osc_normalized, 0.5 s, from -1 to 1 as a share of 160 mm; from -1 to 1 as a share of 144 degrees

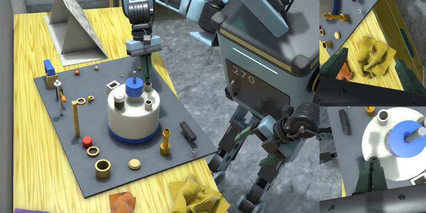R 331 -292 1031, 11 37 -92, 96 -28 0, 5. L 343 166 1032, 16 -50 -85, -25 81 -52, 90. Base. Camera 1127 541 1911, -54 -52 -67, -73 68 6

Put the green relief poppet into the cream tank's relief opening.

[-0.003, 0.000, -0.018, -0.003, 0.002, 0.000, 1.00, 0.000, 0.000, 0.000, 0.000, 0.000, 0.000, -0.64, 0.000, 0.000, 0.000]
